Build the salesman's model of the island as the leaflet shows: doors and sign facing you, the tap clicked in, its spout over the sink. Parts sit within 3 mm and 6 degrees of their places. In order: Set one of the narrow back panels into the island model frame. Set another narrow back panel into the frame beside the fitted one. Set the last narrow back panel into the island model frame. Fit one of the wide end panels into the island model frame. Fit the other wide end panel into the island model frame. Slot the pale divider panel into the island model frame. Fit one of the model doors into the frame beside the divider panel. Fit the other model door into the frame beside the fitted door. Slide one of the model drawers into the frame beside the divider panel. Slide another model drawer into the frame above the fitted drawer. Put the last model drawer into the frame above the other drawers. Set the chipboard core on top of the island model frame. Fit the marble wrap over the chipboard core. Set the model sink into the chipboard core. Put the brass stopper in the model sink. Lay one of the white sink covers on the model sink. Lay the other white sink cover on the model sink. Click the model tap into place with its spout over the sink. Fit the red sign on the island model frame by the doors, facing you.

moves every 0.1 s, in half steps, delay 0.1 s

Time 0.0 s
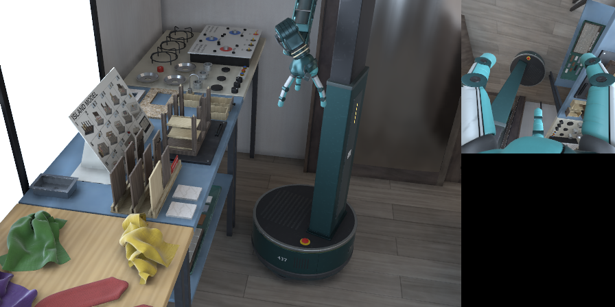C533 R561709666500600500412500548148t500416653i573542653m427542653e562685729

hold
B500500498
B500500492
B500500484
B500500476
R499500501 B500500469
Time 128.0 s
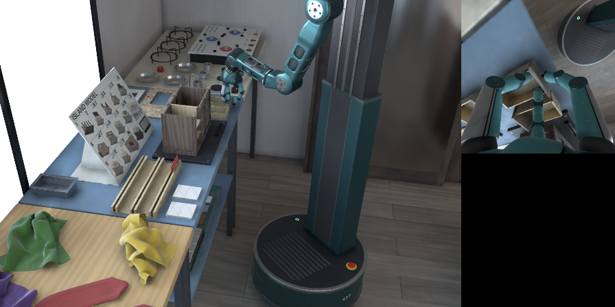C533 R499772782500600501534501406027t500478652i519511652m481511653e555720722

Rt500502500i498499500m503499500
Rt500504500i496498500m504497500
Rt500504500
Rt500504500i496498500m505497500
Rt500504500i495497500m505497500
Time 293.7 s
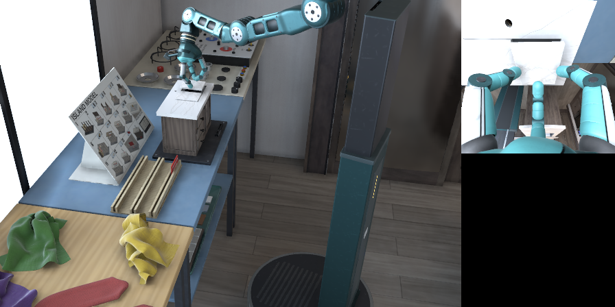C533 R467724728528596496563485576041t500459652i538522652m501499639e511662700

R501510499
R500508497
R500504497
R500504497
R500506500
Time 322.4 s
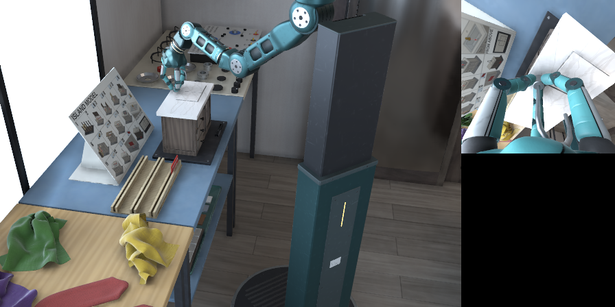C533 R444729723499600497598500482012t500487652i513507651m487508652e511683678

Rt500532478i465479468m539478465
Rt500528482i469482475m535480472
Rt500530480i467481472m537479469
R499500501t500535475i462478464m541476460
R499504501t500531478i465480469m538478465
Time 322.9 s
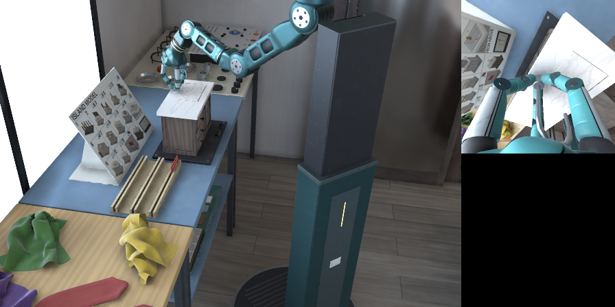C533 R445727723499600497598500482012t500487652i513507651m486508652e511683678

R500504500t500519489i478487485m525486483
Rt500503498i496497498m505497498
Rt500499500i501500500m499500500
Rt500499500m499501500
R500498500t500499500i501501500m499501500
Rt500498499i501501499m499501499
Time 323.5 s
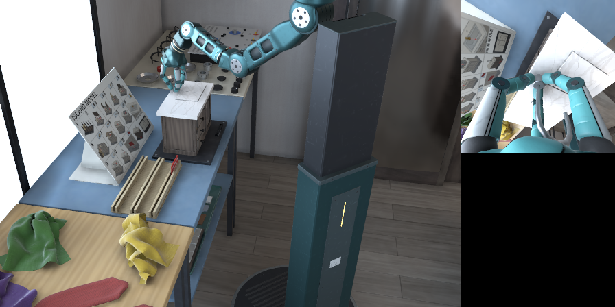C533 R445728723499600497598500482018t500484652i515509652m484509653e511683678

Rt500492500i506504500m494503500
Rt500491500i508505501m494504500
Ri506504501m495503500
Ri502501501
hold
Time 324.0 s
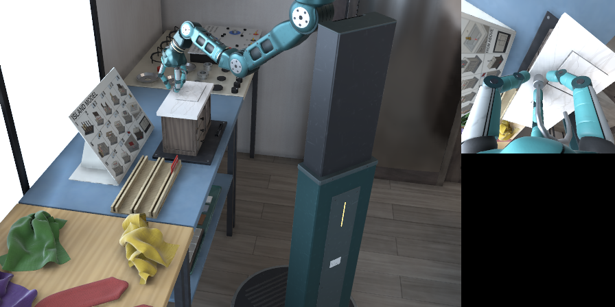C533 R445728723499600497598500482034t500475652i522513652m478513652e511683678

hold
R500482500
R500460500501500499500t500501500i498499500m501499500
R499460499506494497500t500505500i495497500m504498500
R496476499509488494500
R490488496516478490500t500504500m504498500
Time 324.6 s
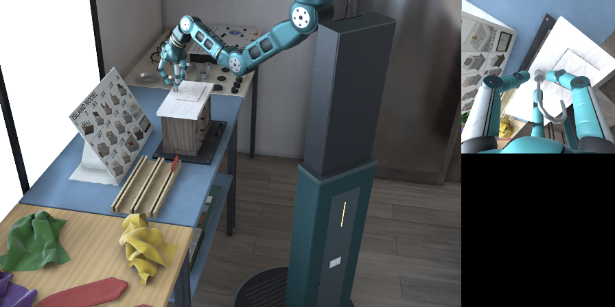C533 R444722723500600499599500483031t500476652i520512653m479512652e510682679

R486492494524468485500t500506498i491495496m509495497
R480492491531458480500t500501500i499500500m501500500
R476488490537452478500m500500501
R473484487538448476500
R470480484535448476500
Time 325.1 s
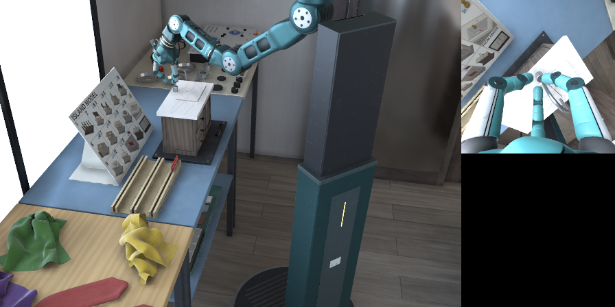C533 R440718722512595529597483518021t500481652i516509652m484509652e502679672

R465476481535448476500
R460472480535446476500
R458470474534446475500
R456468470533446476500
R453466464533444476500
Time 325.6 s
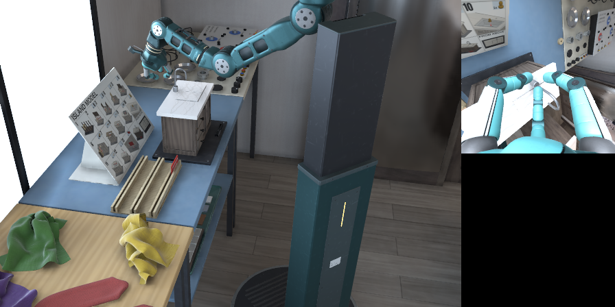C533 R431712718509579561574454549022t500480652i516509653m483510653e496677665

R451464459533444476500
R448464453531446475500
R448464447530446473500
R451466442530444473500
R452468438530446473500
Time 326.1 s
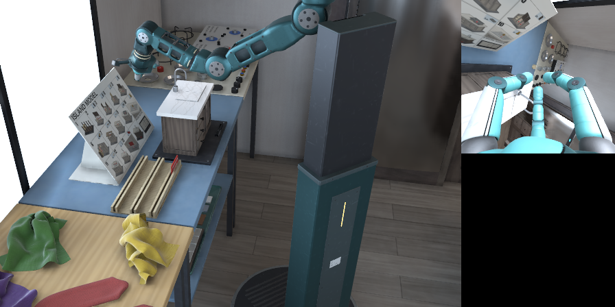C533 R416701706487557581530425558022t500480652i516509653m483510653e491674654

R463472443526452475500
R479478456521458476500
R497488469518464479500
R509492475514466480500
R521496470514462475500
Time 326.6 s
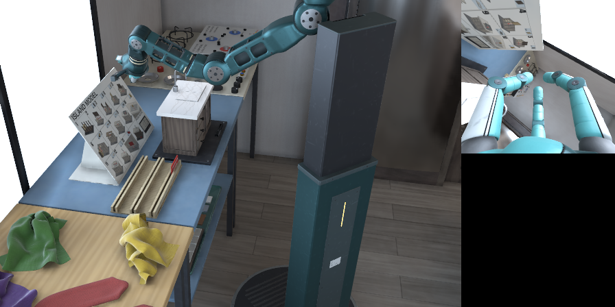C533 R408694692462544581488410543022t500480652i516509653m483510653e490675645

R530498462517456469500
R531502463514460472500
R527502470509470477500
R516500479507476484500
R504498487510476490500
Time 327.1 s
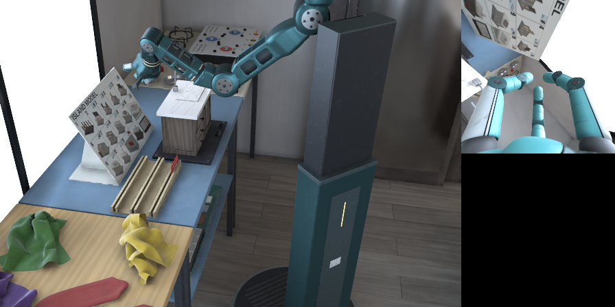C533 R414694683445546570455413522022t500480652i516509653m483510653e496684642

R497498494507480493500
R497498500506484494500
R500502508507480487500
R500508517510472479500
R503514525513464470500
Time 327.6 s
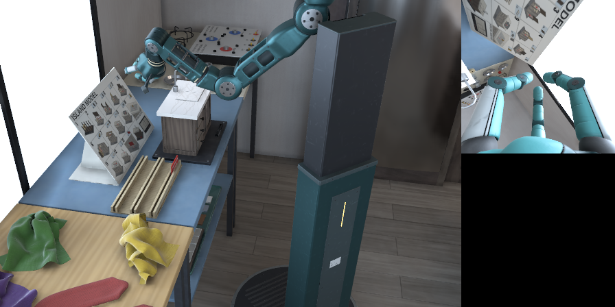C533 R414694682436547561445417505022t500480652i516509653m483510653e498686642

R507522535514456463500
R511524534511458463500
R515522527507464468500
R517516514503470477500
R516512504500474486500
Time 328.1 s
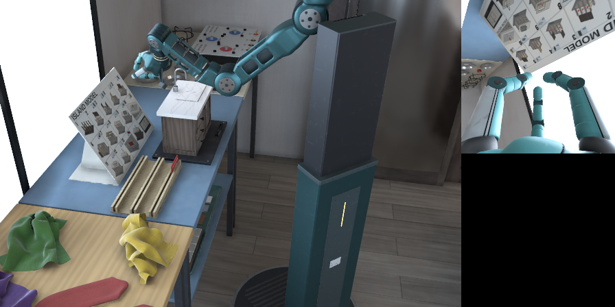C533 R417700690434562541425440471022t500480652i516509653m483510653e499686649

R517512506501476484500
R520516514503474477500
R527520524506470469500
R535524530506466460500
R544526533504464456500
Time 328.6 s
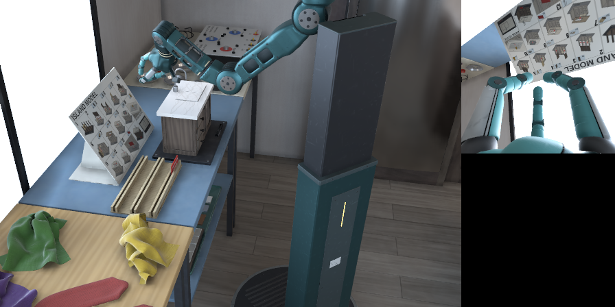C533 R422704692438574528425454453022t500480652i516509653m483510653e500686653

R552526533502462456500
R565524534499460453500
R573522537497458449500
R579518537493458448500
R582512537490458450500
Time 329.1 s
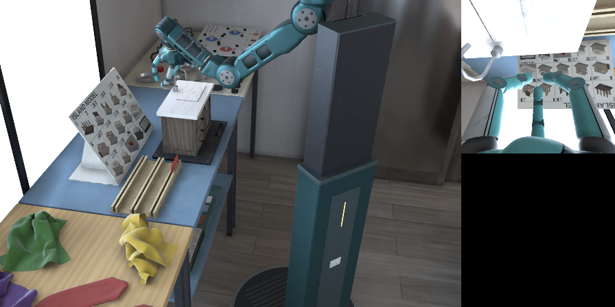C533 R441712702472596509437489423022t500480652i516509653m483510653e501683662

R572508530490466459500
R552504521494474469500
R528502511497486483500
hold
hold
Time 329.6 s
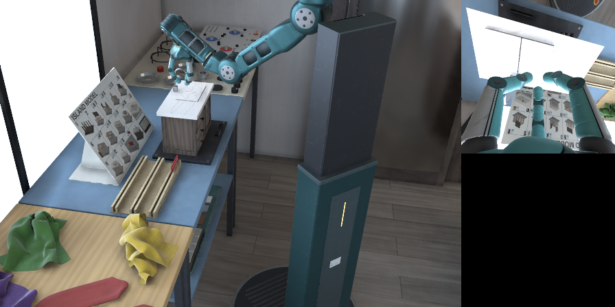C533 R455714708499600499455499411022t500480652i516509653m483510653e502683665

hold
hold
B500500505
B499500515
R501498499 B498500529
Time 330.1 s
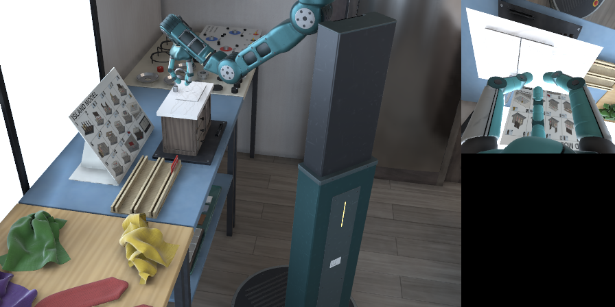C533 R455714707499600499456499410022t500480652i516509653m483510653e502683665

R499498496 B497500543
R499500496501498499500 B496500554
R499500496 B495500562
R500500497500500500500 B494500569
B494500575
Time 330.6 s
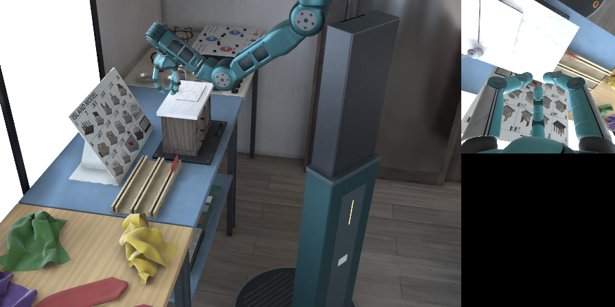C533 R442714683500600500473500404022t500480652i516509653m483510653e496683652

B493500579
B493500579
R499500499 B493500578
B493500574
B494500568
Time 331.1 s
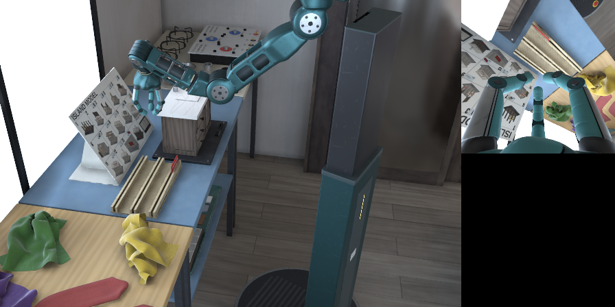C533 R430714639500600500504500400022t500480652i516509653m483510653e492683624

B494500559
R501500504 B495500548
B496500537
B497500524
R500500503 B498500510
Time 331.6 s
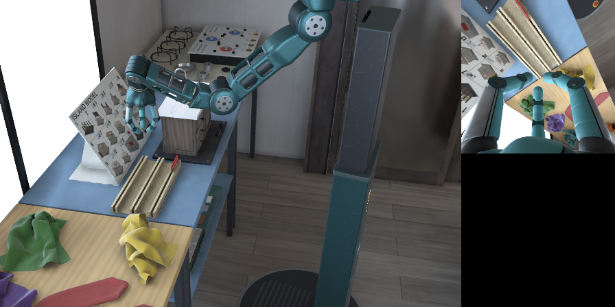C533 R430714614500600500520500402022t500480652i516509653m483510653e493683609

hold
R499500504
hold
hold
R501498499
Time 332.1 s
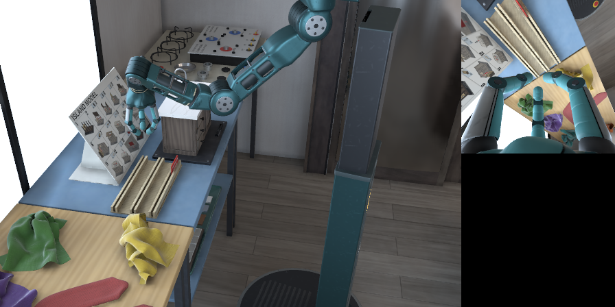C533 R430714614500600500520500402022t500480652i516509653m483510653e493683609

hold
hold
hold
R506514514500508500500t500496500i504502500m496502499
R514528528500516500500
R522544545500524500500
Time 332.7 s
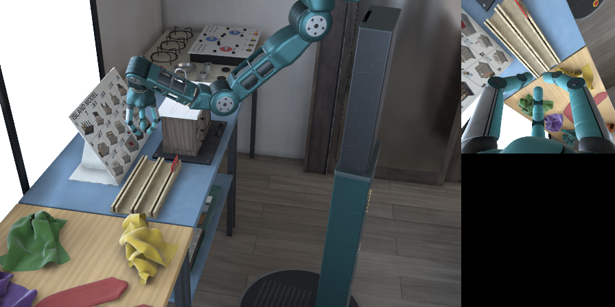C533 R431715615500600500518500402023t500480652i517510653m483510653e494683610

R528556560500532500500i502501500m498501500
R532564564500534500500
R531562562500534500500
R528558560500534500500
R527556555500536500500
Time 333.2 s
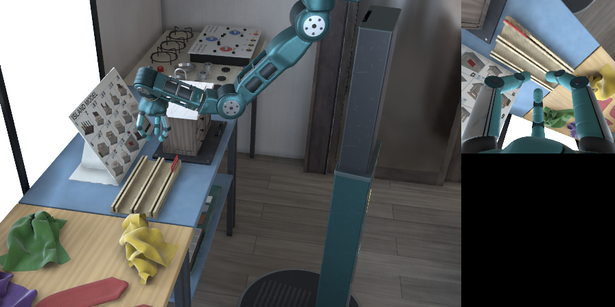C533 R439731632500600499487499401031t500476652i520512653m479512652e501691619

R525554551500536500500
R524550550501534499500
R524550550501534499500
R525552551500534500500
R527552552500534500500
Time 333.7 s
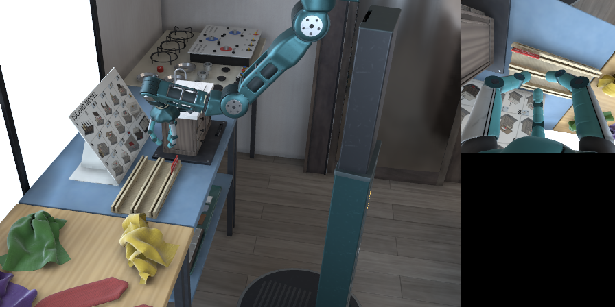C533 R445744645500600500458500409031t500476652i520512653m479512652e503693625

R524548550500532500500
R520538540500524500500
R513526527500516500500
R507514513
R501504504
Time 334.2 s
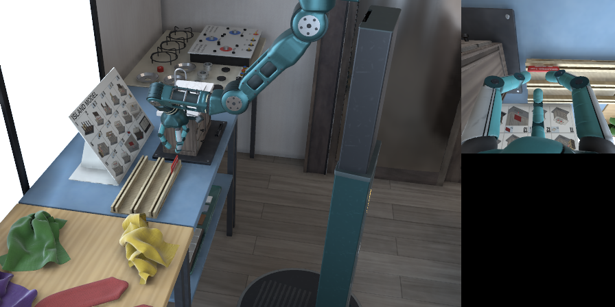C533 R451756657500600499436499423031t500476652i520512653m479512652e504693631

R500500500500502500500
hold
hold
hold
hold
hold
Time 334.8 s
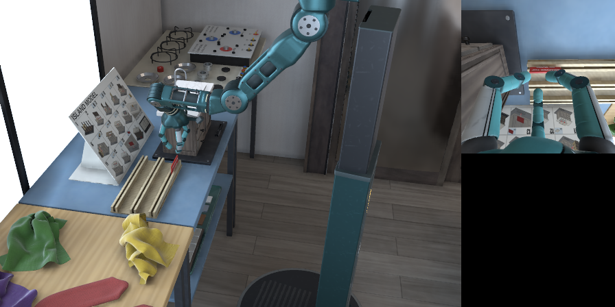C533 R451756657500600499435499424031t500476652i520512653m479512652e504693632

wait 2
R501518501
R501536501
R500546500
R500546500
R500540500
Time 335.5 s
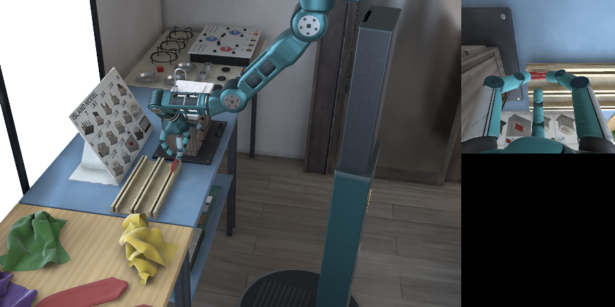C533 R451764657500600499435499424031t500476652i520512653m479512652e503692632

R500532500
R500520500
hold
hold
Rt500502500i497498500m502499500
Rt500504500i495497500m504498500
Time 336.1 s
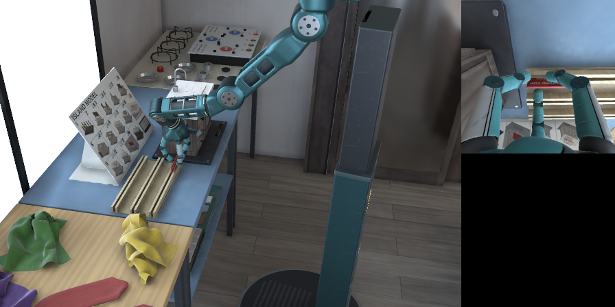C533 R451770657500600499435499424031t500476652i520512653m479512652e501690632

Rt500504500
Rt500504500i495497500m504498500
Rt500504500i495497500m504498500
Rt500504500i495497500m504498500
Rt500504500i495497499m504498500
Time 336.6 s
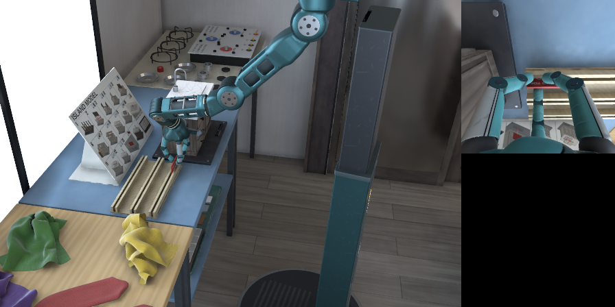C533 R451770657500600499435499424019t500482652i514508653m484509652e501690632

Rt500504500i495497499m504498500
Rt500504500i495497500m504498500
Rt500504500m504498500
Rt500504500i501500500m500500499
Rt500504500m500500499
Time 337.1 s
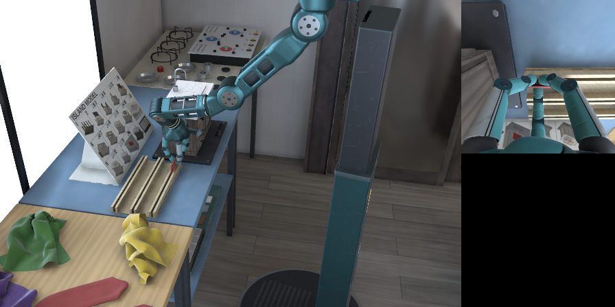C533 R451770657500600499435499424006t500488652i508505653m488507653e501690632

Rt500505500
Rt500505500
Rt500502498i495497497m505497497
Rt500505496i489494494m511494494
Rt500508494i486492491m515492491
